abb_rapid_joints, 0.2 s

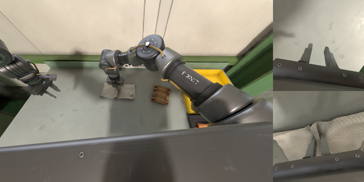R joints 89 -22 -121 55 -64 16 2, 522 101 14, 0 0 -100, -19 -98 0, 13. L joints 121 62 -130 116 -73 7 -140, 431 445 142, 0 0 -100, -98 18 0, 35. Torso joints 722. Base. Head -5 58. Camera 118 -6 604, 53 -5 -85, -9 -100 0
T_ROB_R: MoveAbsJ [89.1,-22.1,-120.7,54.9,-63.7,15.9,1.7], vmax, fine, tool0;
T_ROB_R: g_MoveTo 13.5;
T_ROB_L: MoveAbsJ [120.8,61.6,-130.3,115.9,-72.8,7.2,-140.2], vmax, fine, tool0;
T_ROB_L: g_MoveTo 34.9;
Set_torso [722.2];
Set_base [0.0,0.0,0.0];
Set_head [-5.1,58.0];

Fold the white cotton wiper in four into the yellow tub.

T_ROB_R: MoveAbsJ [88.7,-22.2,-121.0,54.5,-63.6,16.0,1.5], vmax, fine, tool0;
T_ROB_R: g_MoveTo 12.1;
T_ROB_L: MoveAbsJ [120.7,61.5,-130.3,115.7,-72.8,7.2,-140.3], vmax, fine, tool0;
Set_head [-5.2,57.9];
